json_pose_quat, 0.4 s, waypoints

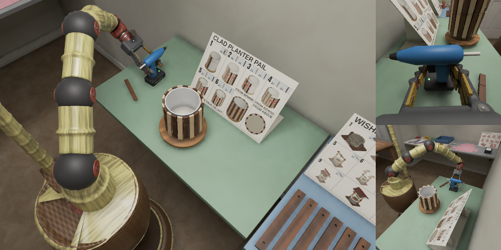R 591 294 84, 10 -86 -49, -99 -12 0, 59. Base. Camera 23 -472 1001, 40 38 -83, 69 -72 0
{"arm": {"position": [0.591, 0.294, 0.084], "rotation": [0.334, 0.645, -0.575, 0.376], "gripper": 0.059}, "base": [0.000, 0.000, 0.000]}

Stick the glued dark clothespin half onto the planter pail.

{"arm": {"position": [0.591, 0.294, 0.086], "rotation": [0.333, 0.645, -0.575, 0.376], "gripper": 0.053}}
